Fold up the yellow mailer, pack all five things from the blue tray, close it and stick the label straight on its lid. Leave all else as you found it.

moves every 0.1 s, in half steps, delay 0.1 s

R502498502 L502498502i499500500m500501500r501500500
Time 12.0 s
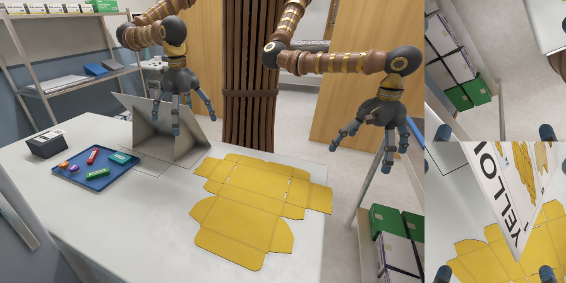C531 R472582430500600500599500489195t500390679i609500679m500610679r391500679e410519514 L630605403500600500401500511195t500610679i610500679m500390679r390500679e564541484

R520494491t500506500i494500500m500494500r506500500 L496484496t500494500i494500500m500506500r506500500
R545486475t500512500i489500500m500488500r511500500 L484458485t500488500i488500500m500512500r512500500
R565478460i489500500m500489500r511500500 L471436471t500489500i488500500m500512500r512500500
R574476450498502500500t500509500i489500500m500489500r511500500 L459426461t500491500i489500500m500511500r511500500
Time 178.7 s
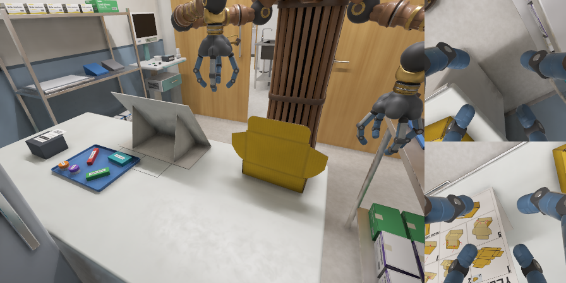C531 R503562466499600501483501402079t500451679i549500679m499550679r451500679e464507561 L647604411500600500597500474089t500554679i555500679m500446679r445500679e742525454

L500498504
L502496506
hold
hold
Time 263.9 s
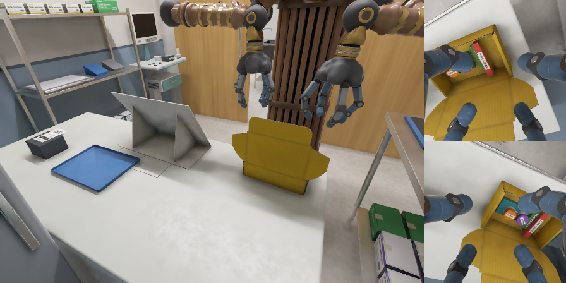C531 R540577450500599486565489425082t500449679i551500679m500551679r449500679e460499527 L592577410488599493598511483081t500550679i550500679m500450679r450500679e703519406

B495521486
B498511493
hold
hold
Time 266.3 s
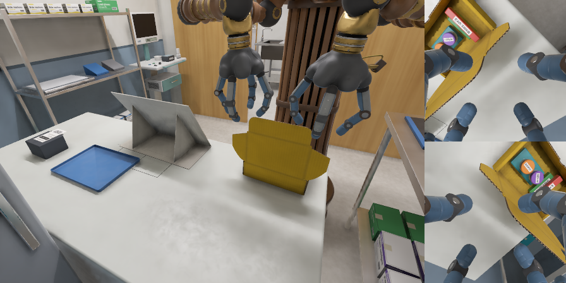C531 R523567405510599498585490448082t500449679i551500679m500551679r449500679e481497505 L569567376494600506585509449081t500550679i550500679m500450679r450500679e676510397

hold
hold
L502502500
hold
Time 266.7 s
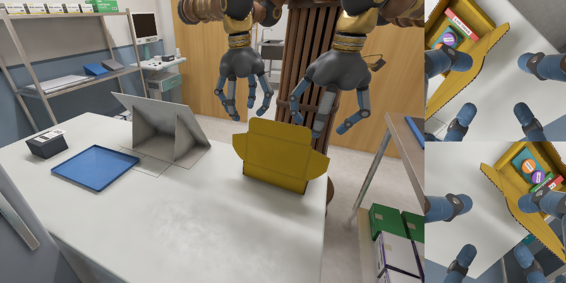C531 R523566405509600497585491448082t500449679i551500679m500551679r449500679e481497506 L570566377494600506585508448081t500550679i550500679m500450679r450500679e676509397

hold
L502498502
hold
R502498502
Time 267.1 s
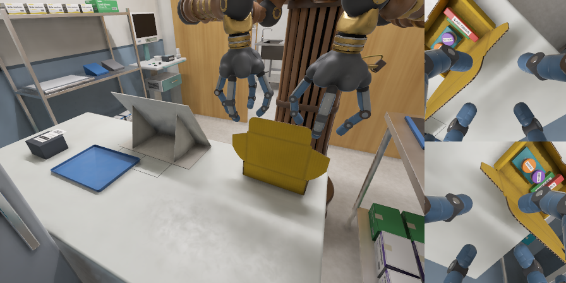C531 R523566405509600497585491448082t500449679i551500679m500551679r449500679e481497506 L570567377494600506585508449081t500550679i550500679m500450679r450500679e676509397

L502500502
hold
R502512502t500506500i494500500m500494500r506500500 L502512502t500495500i494500500m500506500r507500500
R502534502t500511500i488500500m500488500r511500500 L502534504t500489500i489500500m500511500r512500500e498518502
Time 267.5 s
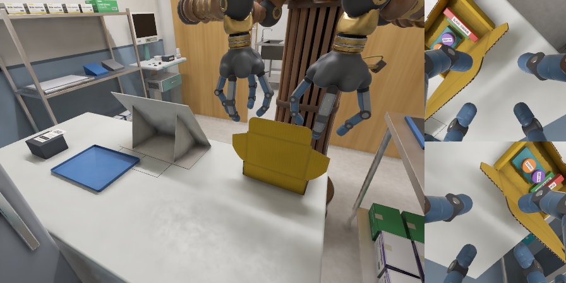C531 R523567405509600497585490448081t500449679i551500679m500551679r449500679e481497506 L570567376493600506585508449081t500550679i550500679m500450679r450500679e676509397

R502554504t500512500i488500500m500488500r512500500 L502554506t500488500i488500500m500512500r513500500e498526502
R504564504t500512500i487500500m500487500r512500500 L502562508502500502500t500488500i488500500m500512500r513500499e502538504
R506568506t500512500i487500500m500487500r513500500 L504566510t500488500i488500500m500512500r513500499e500542504
R506564506500500500500t500512500i487500500m500487500r513500500 L504566508t500488500i488500500m500512500r513500500
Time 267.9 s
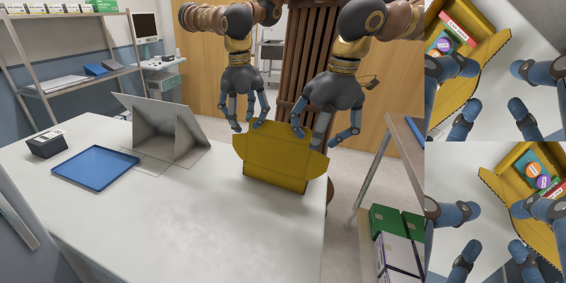C531 R524579405509600497585490448054t500464679i537500679m500537679r462500679e481503505 L570579377493600507585509449054t500536679i537500679m500462679r464500679e677515397

R506562508t500503499i495500498m500495498r505500498 L502560508t500497499i498500499m500502499r502500499
R504550506t500514494i480500491m500480491r520500491 L502548506t500491496i486500494m500514494r513500494
R504532506500510500500t500504500i499500500m500496500r504500500 L502532508500490500500t500498500i497500500m500503500r503500500
R506514508500526500500t500510496i486500494m500487494r513500494 L502514510500472498500r502500501
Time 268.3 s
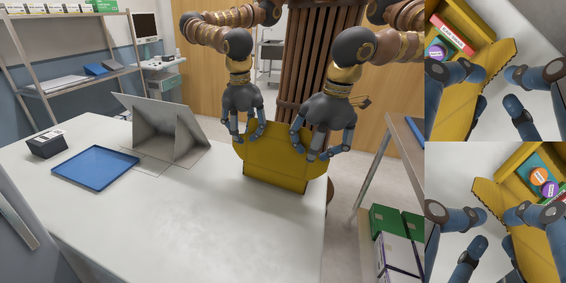C531 R525590406509600497585491448034t500472678i527500677m500526677r473500677e481511505 L570591378493600507585510449038t500528678i529500678m500471678r473500678e678523398

R508504508502540500500t500515492i476500486m500478487r522500487e502500498 L502504512500460498500t500500502i506500503m500499503r498500503e500506502
R508500510502548500500t500519488i470500480m500472481r528500481 L504500512500452498500t500492497i488500495m500511495r511500495e498502500
R510498508502550500500t500512493i479499488m500485491r515500491 L504500512502450498500t500481490i472500485m500527485r526500485e502506502
R510500510502552500500t500503499i488499494m499497499r503502500 L504500514502450500500t500479487i467500480m500531480r531500480e502512502
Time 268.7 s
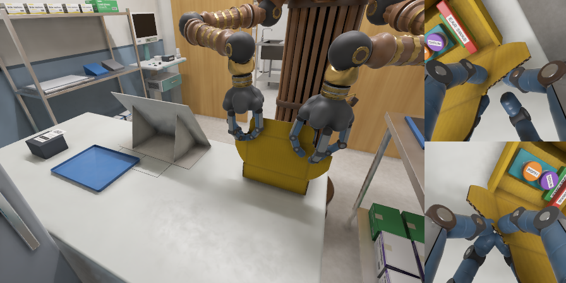C531 R526593407508600496564491424003t500486672i516501673m501508669r491498669e481512506 L571593380493600505597508479024t500522677i525501678m500479677r480500676e679524398

R510500510500552500500t500501500i490500496m499499501r501502501 L502500514500450500500t500490494i479499488m500515491r515500491e504516504
R512502512500550498500r501502500 L502500516500448502500t500499500i490499495m498499501r500498501e506516504
R514502514498550498500t500501499i493501496m499500500r500502500 L503498518502448502500t500504503i498499500m497492506r492498506e502510502
R514504514498552498500t500499500i497501498m499503501r497502501 L503500520502448502500t500504503i499498500m498492505r492498505
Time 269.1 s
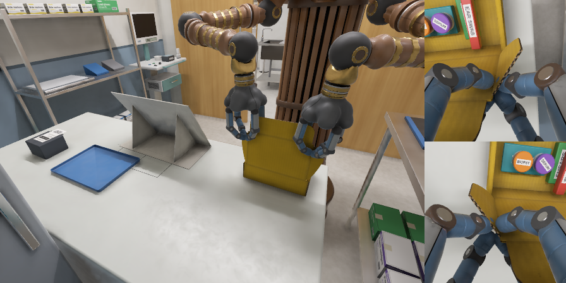C531 R528593409507600493531492405006t500484674i515499674m500510671r490498671e479511508 L572594382491600502598508517006t500516674i518502675m502490671r492502670e682527399

R514504514498552498500t500497502i501502500m500506503r494502503 L503502520500448504500t500504502i500497500m498492504r492499504
R514506516496550498500t500495503i503502502m500507504r493501504 L505504520498450506500t500504502i500495500m500494503r494500503
R514508516494546498500m500505503e496510508 L505506522498454506500i501494500m500495502r495500502
R512506514494540498500t500498502i501503501m500502501r498500502 L503506520498460504500t500505502i502493501m500496502r496500502
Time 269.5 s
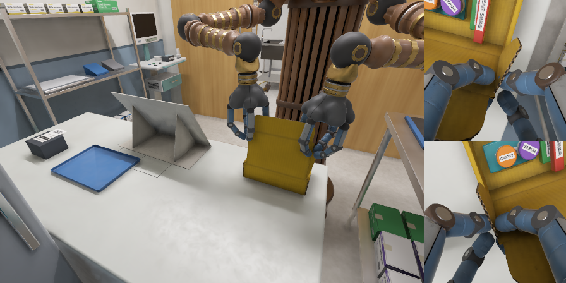C531 R530594412504599489493489401015t500482675i516498674m500516675r484500674e478513511 L574594385488599498585511552017t500518675i521506677m500481676r483500676e686530400

R515510518488526504500t500499501 L505512524492472508500t500505503r496500502
R521518529476512513500i501502501m500501501r499500501 L513520534478488515500m500498501e542524511
R525522539469502519500t500498501i502500501m500502501r498500501 L521524541469498519500i500497501
R527524543465498521500i503500502m500502501r497500501 L523526543465500521500
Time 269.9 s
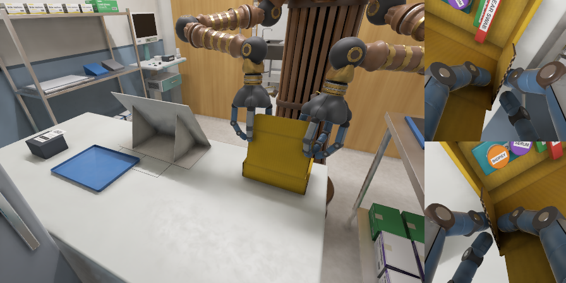C531 R532597415497598479478479405018t500480676i517500675m500518675r482500676e475514516 L576597389483598488574521564024t500522678i522501677m500478677r479500678e692535402

R525530539463498521500t500498502i503500502m500502502r497500502e491518526 L521530539463500523500i500499500r499500500
R523536533461500523500t500498502i503500502r497500502e495526518 L517534535461502523500
R521538529461498525500t500498501i503500501m500501501r497500501e502546512 L515536530459502523500t500502501i503500501m500497501r497500501e549548532
R519540525461494527500e506562510 L513538528459504521500e541540529
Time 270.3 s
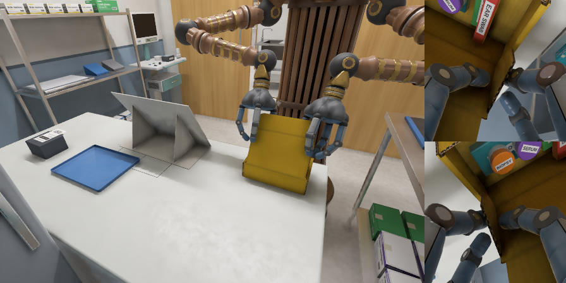C531 R536603423480584450485447416025t500478678i520500677m499523679r479500678e473518522 L580604397466585459567552552026t500523678i522500678m500478678r478500678e706544407

R515534522467494525500e510558506 L511534524463506517500t500502501m500498501e533536525
R508520514482496515500 L506520514478506509500t500502501e517524517
R504506504i501500501m501499500r499500501 Le504510506
L500500502
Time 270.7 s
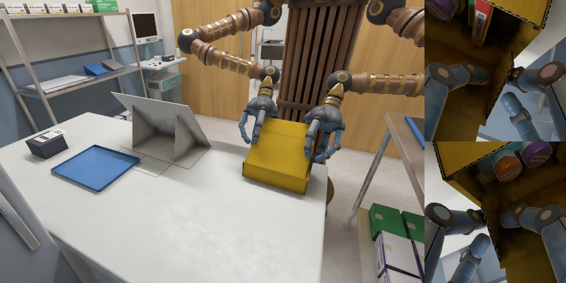C531 R538608426471570435496431427027t500477678i522500678m499524679r477500678e474528524 L582608399456570444563568537030t500525679i525500679m500475679r476500679e713551413

R502500502500500500500 Lt500501500
Rt500499501
hold
R502498502
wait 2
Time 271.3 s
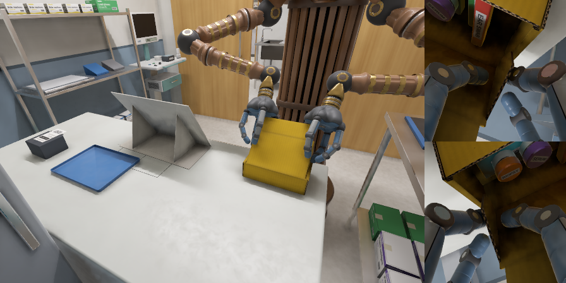C531 R538608426471570435496431427028t500476679i523500679m499524679r476500679e474529524 L582609399457571444563568537031t500526679i525500679m500475679r476500679e713551413

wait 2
R504510506501484522500 L502506508482516491500t500500499
R506518510501468542500e513468456 L504514512463532479500
R506520512503462548500e516458447 L506516510459538475500
R504518510505464544500e517458451 L506514508465534475500t500499500
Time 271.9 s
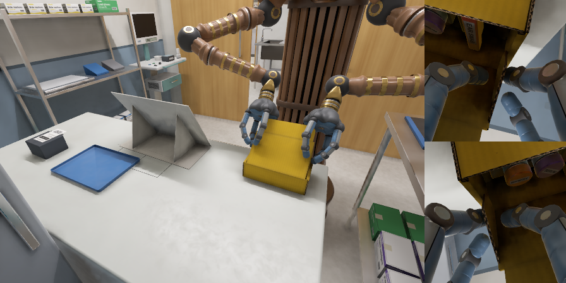C531 R539610427468565431521433428029t500476679i523500679m497525680r476500679e475525520 L582611401454565439574566515031t500525678i525500679m500475679r476500679e712548411

R504512506505478526500 L504508506480520485500
Rt500499500i502500500m504500499r499500500 L502502504494508494500
Rm505500499
Rm506500499 L502498502500500500500
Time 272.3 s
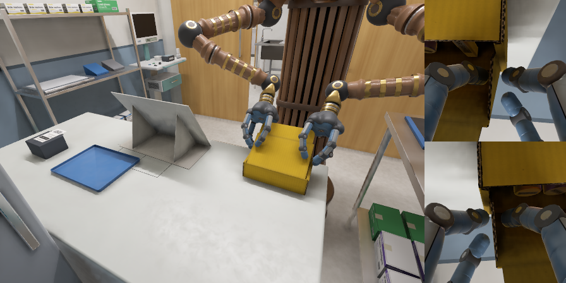C531 R539612427467561428540440431030t500476679i524500679m496525679r476500679e477520513 L583612401452561437580560496030t500525678i525500679m500475679r476500679e709541407

Rm506499499
Rm506499499
R500498502500500502500
Rm506498499
R502500502 L498498502
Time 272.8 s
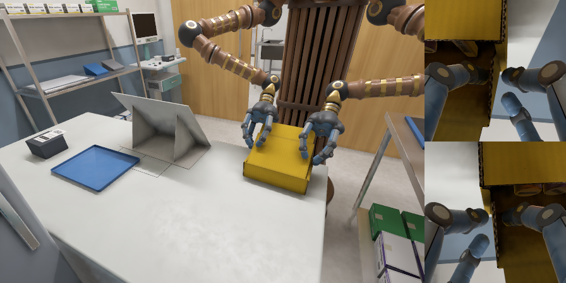C531 R539612427467561428540440431031t500475679i525500679m500526679r475500679e478520513 L583612401452561437580560497030t500525678i525500679m500475679r476500679e710541407

Rm504497500
hold
L500498502
Rm504496499
hold
L500498502t500506500i506500500m500494500r494500500
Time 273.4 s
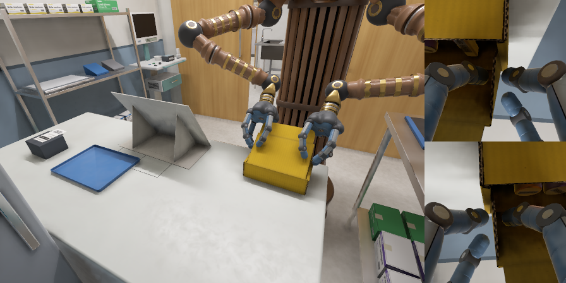C531 R539612427467561428540440431031t500475679i525500679m500526680r475500679e478520513 L582612401452561437580560497030t500525678i525500679m500475679r476500679e709541407

L500496502498498502500t500512500i512500500m500488500r488500500
Rm503496498 L500494502
L500494502496498502500
hold
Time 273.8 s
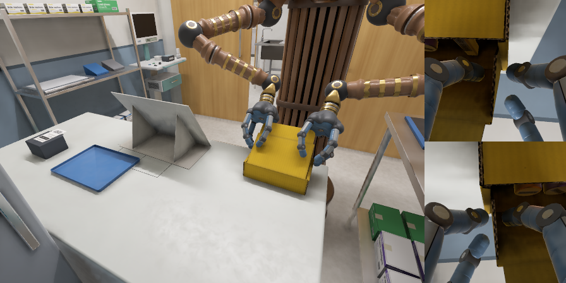C531 R539612427467561428540440431030t500475679i525500679m501525679r475500679e478520513 L582611401452560436580560497048t500534678i533500679m500467678r467500679e709542407

L500496502498496500500
L500494502496496502500
L500494502
L508488514500498500500e498494498
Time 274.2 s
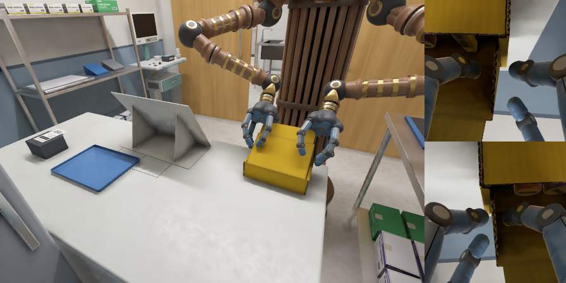C531 R539612427467561428540440431030t500475679i525500679m501525679r475500679e478520513 L582610401453558434579561497053t500536678i537500679m500463679r464500679e708544408

L519474535504498498500e502488496
Rm502497498 L524462555506500496500e502488496
L524456563506500496500e496492496
Rm502497499 L504462568498496498500
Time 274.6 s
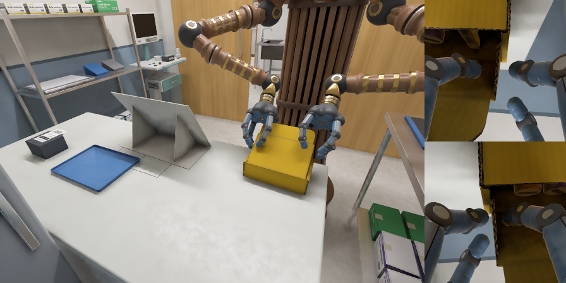C531 R539612427467561428540440431030t500475679i525500679m501525679r475500679e478520513 L585607406453560435580561499054t500536678i537500679m500463679r464500679e709542407

L470474573490492500500
L446482572484490500500e370562502
L442486568482490501500e364556508
L460498557486492500500e396546515
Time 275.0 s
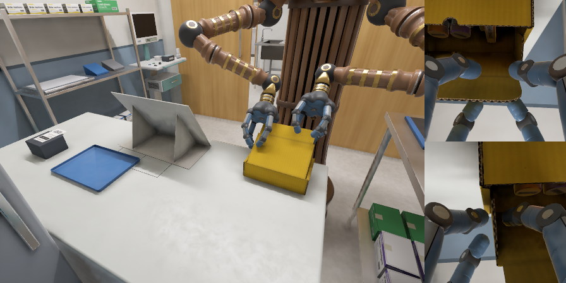C531 R539612427467561428540440431030t500475679i525500679m501525679r475500679e478520513 L582599422456557430580560499054t500536678i537500679m500463679r464500679e693550407

Rm501497499 L487514540496496500500e448532516
L505526526502498498500
L511530520504500498500
Rm501497499 L508522514
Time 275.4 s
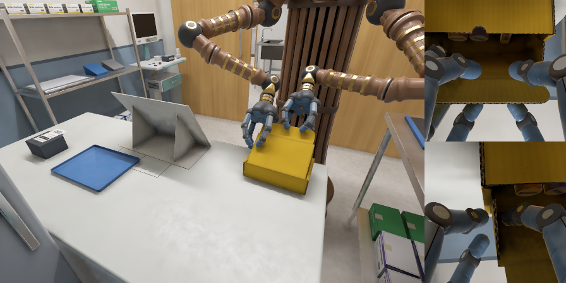C531 R539612427467561428540440431030t500475679i525500679m501525679r475500679e478520513 L577602431460554426580559500054t500536678i537500679m500463679r463500679e679557410

Rm500499499 L504510508
Rm499502500
Rm498502501 L502500504502500500500
Rm499502501
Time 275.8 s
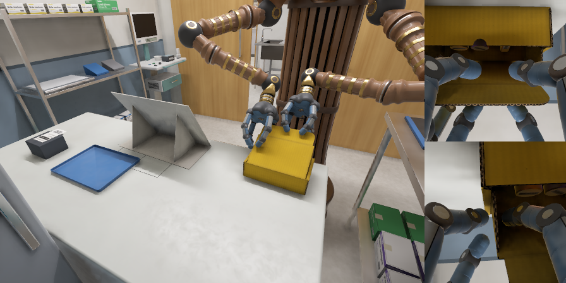C531 R539612427467561428540440431028t500475679i525500679m501522678r475500679e478520513 L578605433460555427581559500054t500536678i537500679m500463679r463500679e680559411

Lm501501500
Rt500494500i506500500m500506500r494500500 L502498500t500495501i494500500m501500500
R502498502496498502500t500489500i511500500m500512500r489500500 L500496500t500490501i489500500r500501500
R502496502494498504500t500484500i516500500m500517500r484500500 L500496500t500489500i489500500
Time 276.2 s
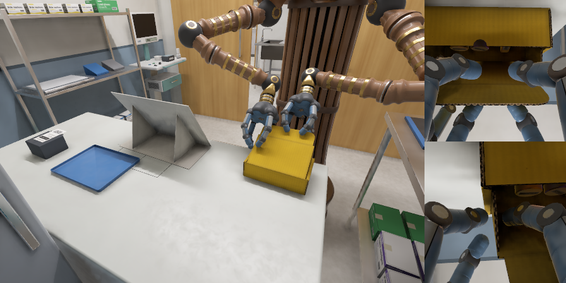C531 R539612427467561428541440431034t500472679i527500679m500526679r473500679e478520513 L578605433460556428581559500052t500534679i535500679m500463679r463500679e680559411

R502496504494498504500t500485500i516500500m500516500r484500500 L500494500t500496497i492500496m500512496r512500496
R502496502494498502500 Lt500489491i480500487m500527487r527500487
R500498502494498502500 L502496500t500481485i469500476m500540476r541500476
R500498502494498504500 L502496500t500479485i470500477m500535476r536500476
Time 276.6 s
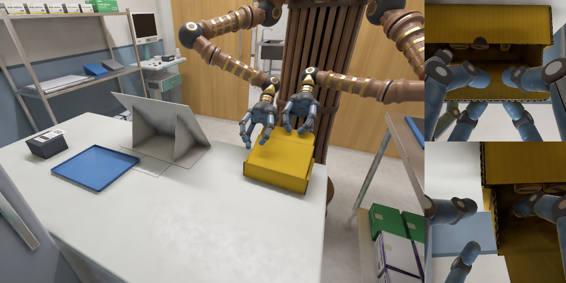C531 R539611427467557425543438434067t500456679i544500678m500543678r457500678e478521513 L578604432460556428581559500024t500522674i517500672m500478673r478500673e680559411

R502496502492498504500 L500494500t500484491i478500485m500524485r524501485
R508490514496498502500 L500496500t500489494i481497488m501520488r520501488
R519478533502500500500e496488500 Lt500490495
R524468551508500496500e492476506 Lt500489494i481497487
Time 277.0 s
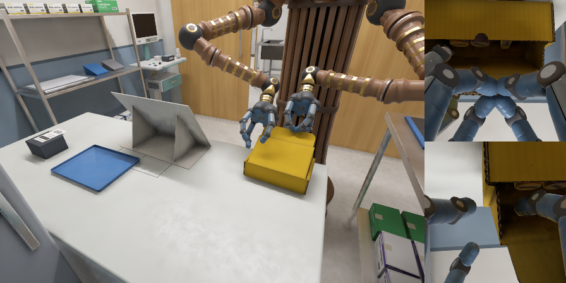C531 R540610429467554423545437437069t500455679i545500679m500544679r455500679e478523514 L578603432459555427581559500005t500514669i511503668m499489668r488499669e680558411

R520464559510500494500e489474516 Lt500489493i480497486r520501486
R494468558512500494500
R454478551514500494500 Lt500489492
R435488542512500494500e460430577
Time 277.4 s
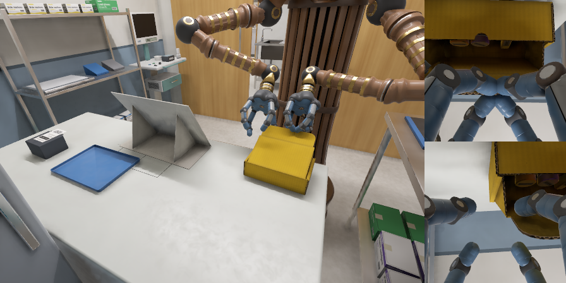C531 R541603441470561427543440432069t500455679i545500679m500544679r455500679e474516518 L578603432459555427580559500005t500514670i511503669m499489669r489499669e680558411

R441492534510500494500
R458490515512500490500 L502506502i480496485r520501485
R472488491517496479500 L504516504500502500500
R479484475525494471500e493412540 L504520506
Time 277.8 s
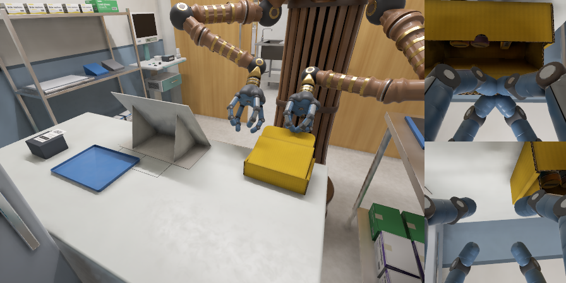C531 R530602447473568432540443428069t500455679i545500679m500544679r455500679e468503533 L578603432459555427581559500005t500514670i510503669m499489669r489499669e680558411

R481482469527492467500e497416538 L504518506498500500500
R481480467527492463500e509406520 L504518504
R483482469523492467500 L504516504
R489484472517494477500 L504512502
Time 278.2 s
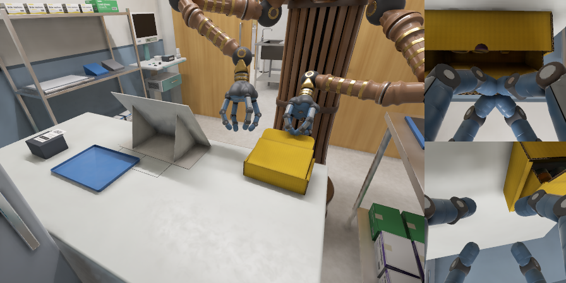C531 R526600442494583445530449419069t500455679i545500679m500544679r455500679e467485540 L578607434459554426580560498005t500514670i511503669m499489669r488499669e680560412

R495490476515496484500 L504510502
R497492476514496486500 L504508502500500500500
R495492476514498486500e531448459 L504508502
R495492478514498486500e525466465 L504508502
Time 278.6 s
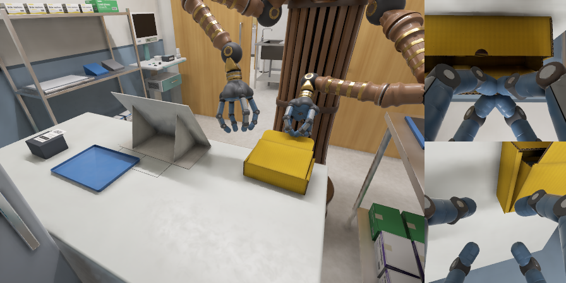C531 R524598436508589455526455415069t500455679i545500679m500544679r455500679e473469534 L579609434458553426580560498006t500514670i511503669m499488669r488498669e680561412

R499496472514496488500e519492461 L504508502
R514506436522498497500e510550434 L504514504
R533518399532500505500e509610402 L504520506500500500500
R550528382536500511500e530638371 L504524504i479495484
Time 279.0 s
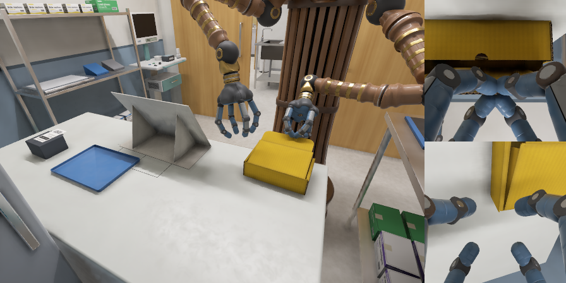C531 R525598425515594470525467409069t500455679i545500679m500544679r455500679e477468525 L579611435458552426580560498006t500514670i511503669m498488669r488498669e680561413

R554532380535500517500e558636360 L504522502
R555532390529500517500e576632368 L506522502500500500500t500488491
R549532404524500515500e590624381 L504522504r520502485e502504502
R543536417522500513500e603598393 L504520506e500502502
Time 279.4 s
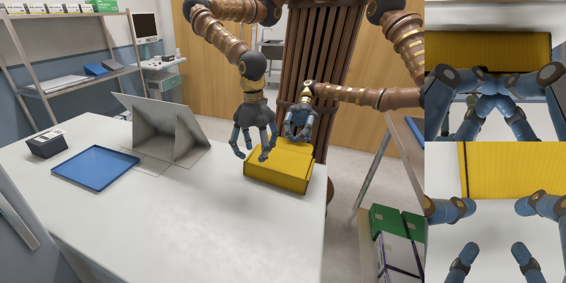C531 R536606400507600494527492404069t500455679i545500679m500544679r455500679e487497497 L579616435458551425579561497006t500514670i511503669m498488669r488498669e679563414

R542546429518502505500e607572405 L502522506t500488492i480496485e500504502
R538554441514502500500 L502524506500500500500m502520485
R529560459508500500500 L502524506
R519560479504500500500 L502526506
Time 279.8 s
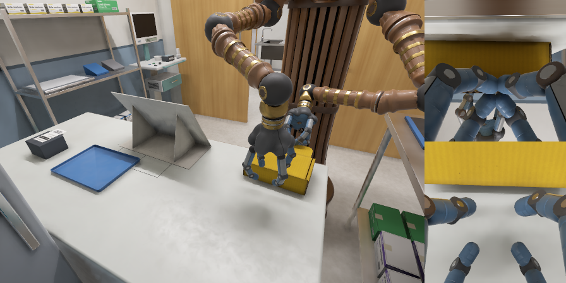C531 R543614387505600507527505404069t500455679i545500679m500544679r455500679e508514477 L580619436457550424579562496007t500515671i511504670m498488669r487498670e679565414

R510550498 L502526504502500498500
R504532508 L502526504500500498500
R500514508 L502528504498500500500
L498530500496500502500t500491493i485497488m501515490r516501489
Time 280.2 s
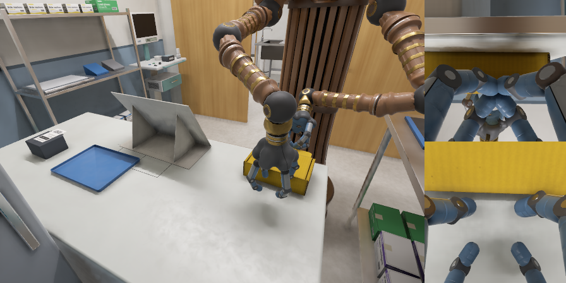C531 R547624384506599510528508404069t500455679i544501678m500544679r455500679e515522474 L580624436457548424578562495005t500514671i510503669m499489668r489499668e679567416

Ri501499501 L498530500t500489494i482497488m500516492r516500491
Ri501498501 L498524500t500492496i486497491m500511495r512500494
Ri500499500 L498512498t500496499i491497495m499506499r507500498
Lt500498500i494497497m499503501r503499500
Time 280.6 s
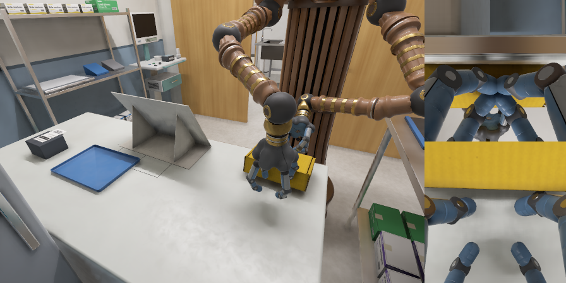C531 R547625385506599509527507404069t500455679i545500679m500544679r455500679e515522474 L580629436457546422578563494003t500514671i510503670m501491668r491501668e678569417

Lt500500501i499497500m499498503r499499503
Li498497500m499499503
Lt500510506i516497508m499482511r485499509
Ri501500501 Lm499481511
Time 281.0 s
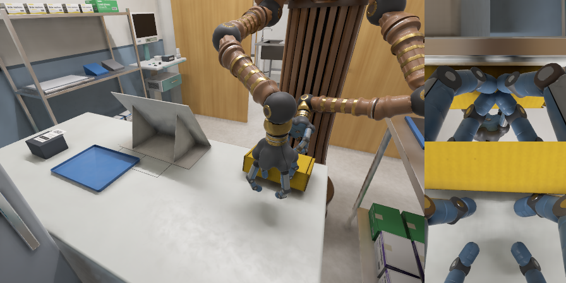C531 R546625385505599509527507404070t500455679i544501678m500544679r455500679e515522474 L580630436457547423578563495007t500515674i512502672m500489671r489501671e678569417

Lt500508504i513499506m499480510r487499507
Ri503498501 Li504500502m500484507r491500504
Ri503496501 Lm501488505
R500498504500500500500i504495501 L500498502r495500502
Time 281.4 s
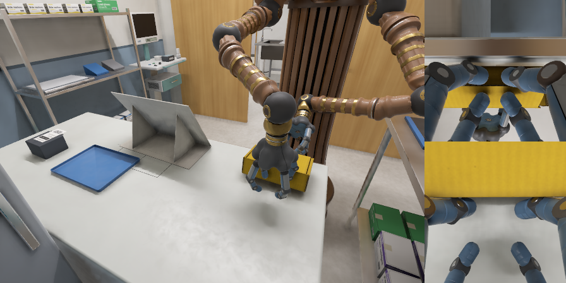C531 R546625384505599509527507404070t500455679i543503679m500544679r455500679e515522474 L580630436457547423578563494031t500524679i525500679m499474679r475500679e678569417

hold
Ri504495500 Lm501495502r498500501
Ri504495500 Lm502497501r499500500
Lr500501500
Ri505494501 L498502496m502498500r501501499
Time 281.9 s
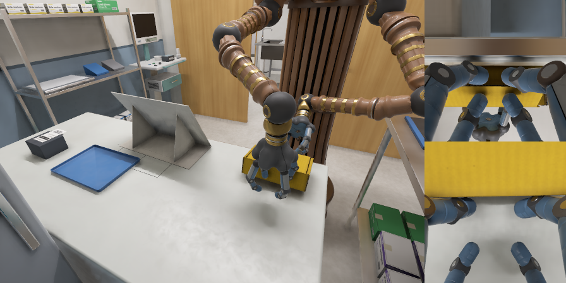C531 R546625384505599509526507404069t500455679i543502678m500544679r455500679e515522474 L580630437457547423578563494034t500524679i525500679m499471681r472500680e678569417

R500500506498496500500 L496504492m502499500
R500502508 Lm501500500r502500499
Ri505494501 Lm501501500r502500500
Lm501501500
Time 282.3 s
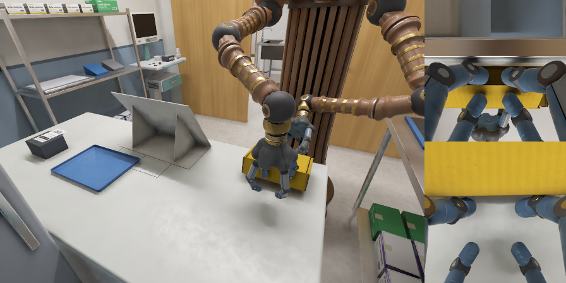C531 R546625384506599508527507404069t500455679i544502679m500544679r455500679e514522474 L580630436456546423577563494034t500524679i525500679m500471680r473500679e679569417

R500498502500500500500i505493501 L500498502500500500500m501502500r502500500
Ri504492501 Lm500503500
Lm500504499r502500499
hold
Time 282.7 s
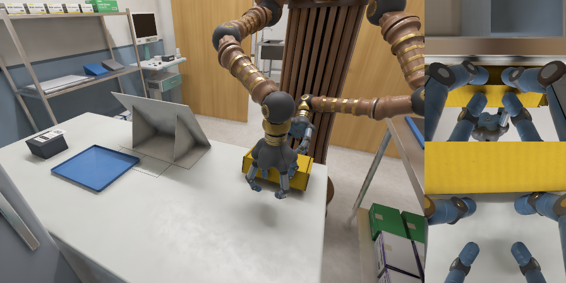C531 R546625384506599509526507404069t500455679i546499679m500544679r455500679e515522474 L580630436456546423577563494033t500524679i525500679m501472680r475500679e679569417

Lm500504498
R500500506i502496500 L500502498m500504498
R502502510500496502500i501496500 L500504496m500505498
R502504512500494502500 L498506494500498498500
Ri501496501 L498506494
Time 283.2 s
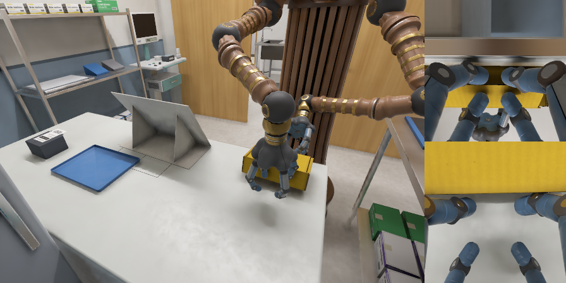C531 R546625384506599509526507404069t500455679i545500679m500544679r455500679e514522474 L580630436456546423577563494030t500524679i525500679m500475679r476500678e679569417

R502504508 L500504496500500498500
R502504508498496502500i503494501 Lr499500500
Lm500504499
R502502506 Lr499500501
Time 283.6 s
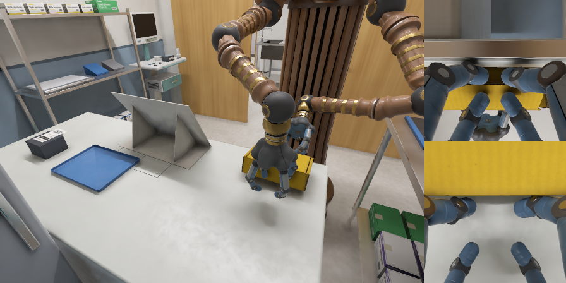C531 R546625385506599509527507404069t500455679i543501679m500544679r455500679e514522474 L580630436456547423578563494030t500524679i525500679m500475679r476500678e679569417

hold
R500502502500496502500i505493500 L496502496500498498500m501503500
R498502500 L492502494
R496500498i505494500 L492500494500498500500
R494500498500496500500 L492500494500498500500m501500500
